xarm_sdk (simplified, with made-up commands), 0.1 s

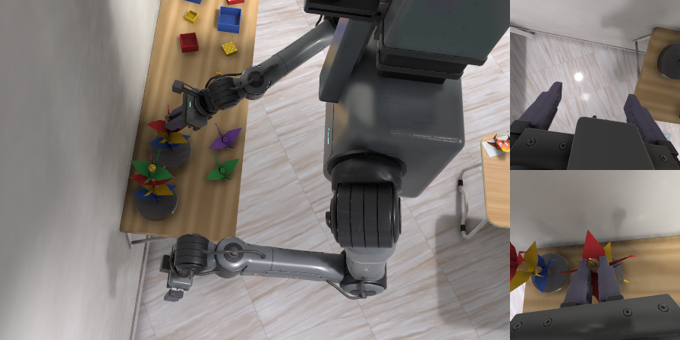R 429 -175 993, 64 6 -77, 9 -100 0, 15. L 364 250 1029, 21 0 -98, 0 -100 0, 94. Base. Camera 284 612 2484, -5 -41 -91, -99 -8 10
right.set_servo_cartesian([429.0, -175.0, 992.7, -180.0, -39.8, 5.3])
right.set_gripper_position(136)
left.set_servo_cartesian([363.7, 250.3, 1029.1, 179.9, -11.8, 0.0])
left.set_gripper_position(850)
base.move(0.0, 0.0, 0.0)

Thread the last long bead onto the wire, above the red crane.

right.set_servo_cartesian([429.4, -175.0, 993.1, -180.0, -39.9, 5.3])
right.set_gripper_position(254)
left.set_servo_cartesian([364.0, 250.1, 1029.2, 179.9, -11.9, 0.0])
base.move(0.0, -0.2, 0.0)
